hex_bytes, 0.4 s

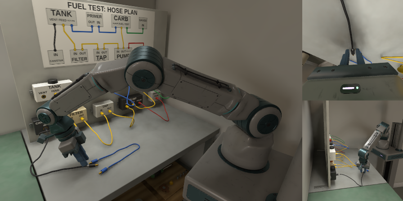R -234 473 546, 36 93 7, -18 0 98, 20. Camera 509, 2 37 93, 100 -4 0

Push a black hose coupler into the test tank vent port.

81E807867800800800D16
